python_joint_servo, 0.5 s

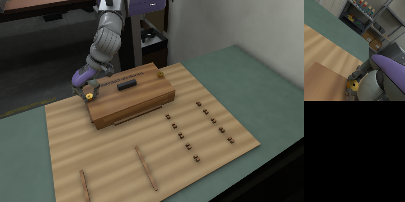R joints 27 79 72 -37 -71 83, 530 -360 897, 1 0 -100, -17 -98 0, 18, tips 15 30 122, 24 61 123, 6 65 122, -8 28 64, -17 31 57. Torso joints 700. Base. Camera 1038 -351 1384, -59 30 -75, 46 89 0
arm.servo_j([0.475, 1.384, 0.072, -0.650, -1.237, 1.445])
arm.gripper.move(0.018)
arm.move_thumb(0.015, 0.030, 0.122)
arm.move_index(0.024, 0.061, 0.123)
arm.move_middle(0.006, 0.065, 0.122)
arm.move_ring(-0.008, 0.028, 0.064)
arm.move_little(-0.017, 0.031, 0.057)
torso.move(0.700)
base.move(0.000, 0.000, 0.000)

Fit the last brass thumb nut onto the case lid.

arm.servo_j([0.491, 1.413, 0.181, -0.489, -1.842, 2.259])
arm.gripper.move(0.003)
arm.move_thumb(0.015, 0.042, 0.118)
arm.move_index(0.023, 0.056, 0.122)
arm.move_middle(0.006, 0.056, 0.119)
arm.move_ring(-0.008, 0.029, 0.063)
arm.move_little(-0.016, 0.031, 0.058)
